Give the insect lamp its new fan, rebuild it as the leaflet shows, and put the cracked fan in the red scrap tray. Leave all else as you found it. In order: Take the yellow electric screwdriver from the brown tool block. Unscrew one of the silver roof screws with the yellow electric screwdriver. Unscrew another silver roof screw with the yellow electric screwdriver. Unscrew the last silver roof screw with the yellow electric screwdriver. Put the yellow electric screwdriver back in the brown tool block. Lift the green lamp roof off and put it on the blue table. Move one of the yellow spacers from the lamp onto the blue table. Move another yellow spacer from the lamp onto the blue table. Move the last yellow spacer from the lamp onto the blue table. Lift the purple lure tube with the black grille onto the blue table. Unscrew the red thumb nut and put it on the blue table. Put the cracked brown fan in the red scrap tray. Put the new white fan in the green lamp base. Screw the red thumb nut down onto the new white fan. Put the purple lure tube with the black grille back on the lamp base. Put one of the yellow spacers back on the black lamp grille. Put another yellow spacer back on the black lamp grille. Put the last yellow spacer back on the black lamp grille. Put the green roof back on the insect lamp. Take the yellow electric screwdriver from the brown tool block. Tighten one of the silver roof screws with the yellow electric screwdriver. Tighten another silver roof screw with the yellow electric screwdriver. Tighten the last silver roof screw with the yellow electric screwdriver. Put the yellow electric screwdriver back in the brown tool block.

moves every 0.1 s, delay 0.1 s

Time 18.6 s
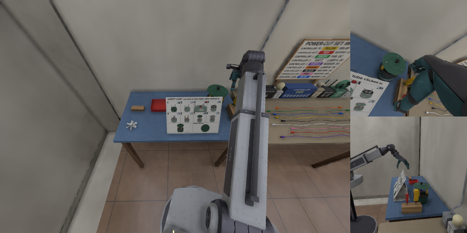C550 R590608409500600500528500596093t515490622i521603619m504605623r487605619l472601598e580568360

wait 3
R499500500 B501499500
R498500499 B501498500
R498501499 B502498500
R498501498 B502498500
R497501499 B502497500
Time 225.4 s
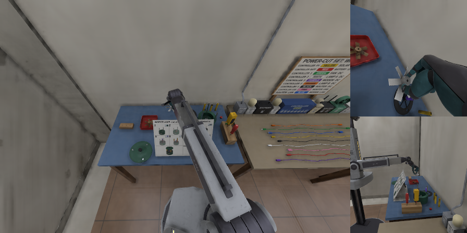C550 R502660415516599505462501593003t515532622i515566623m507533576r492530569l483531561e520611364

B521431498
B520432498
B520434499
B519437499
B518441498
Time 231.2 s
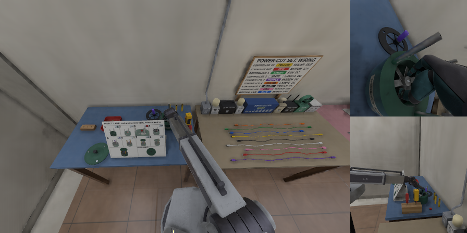C549 R486706419519598506460503592021t515520622i515575623m506536584r492531578l481532570e499650370

R501490500m500500502
R501480500
R501471500m500500501
R501466501
R501465501
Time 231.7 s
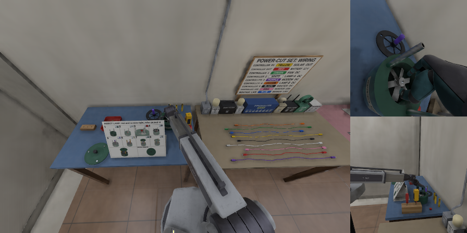C549 R486698419519598506460502592021t515520622i515575623m507536586r492532579l482532570e500643369

R501465500
R501465500
R501465500
R501465501
R503466503
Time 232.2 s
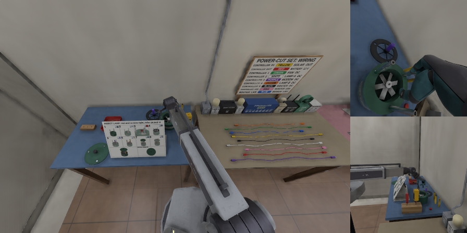C549 R486678419519598506460502592021t515520622i515575623m507536586r492532579l482532571e500627369

R509475509500497500500t500501500i500499500
R515485515499492500500
R521495520499487500500
R524500523499484501500
R528505523498483501500
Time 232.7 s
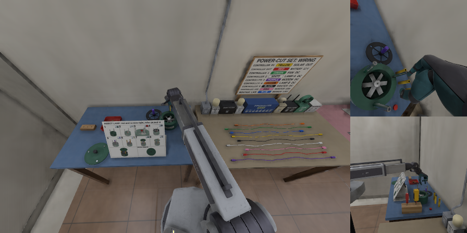C549 R492667425519598507450503587020t516521622i515574623m507536586r492532579l482532571e507617375

R530507523498482501500
R532507519499482501500
R534507514499483501500
R535507507498483501500
R535508503498482501500
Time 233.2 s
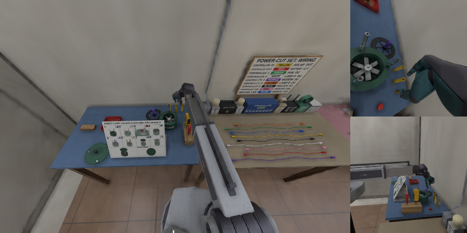C549 R508670435515598510425504566020t516521622i515574623m507536586r492532579l482532571e527619390

R533513500499482501500
R530519499499482501500
R524526499498482501500
R518533500498482501500
R512540500498483501500
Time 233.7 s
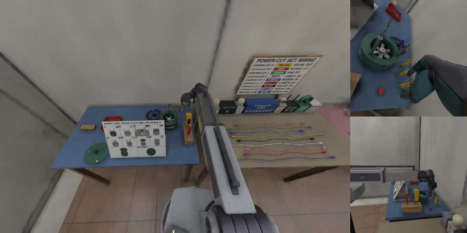C549 R524680436508599512406504534020t516521622i515574623m507536586r492532579l482532571e548630400

R507546500498483500500
R504547500498484500500
R502544500498485501500
R501533500499489501500
R500522500500493500500
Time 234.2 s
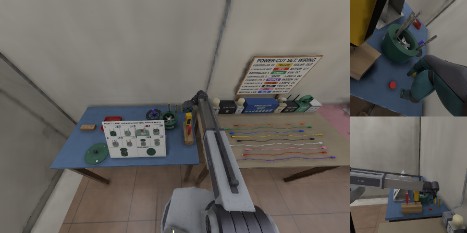C549 R527702436504599511400504507020t516521622i515574623m507536586r492532579l482532571e551647408

R500510499
hold
R500500500
hold
R501502500
R501509500
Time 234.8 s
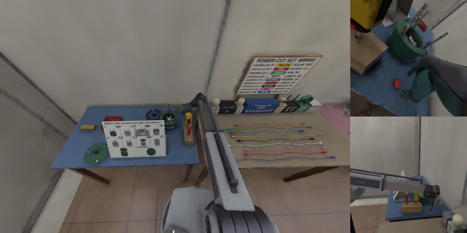C549 R527708436504599511400504501020t516521622i515574623m507536586r492532579l482532571e551652409

R500517500
R500522500
R500523500
R501520500
R501515500
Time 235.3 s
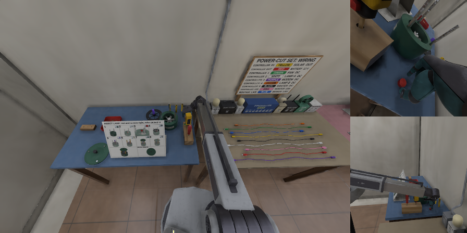C549 R527716436504599511400504501020t516521622i515574623m507536586r492532579l482532571e551659410

R501509500
hold
Rt500504500i500497500
Rt500505500i500495500
Rt499505500i500494500
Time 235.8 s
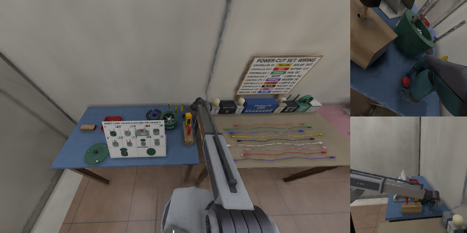C549 R527720436503599511400503501018t515522622i515573623m507536586r492532579l482532571e552662410

Rt499505500i500492500
Rt500505499i501491499
R500504500499500500500t500506499i501493499
hold
Rt500504500i500498500
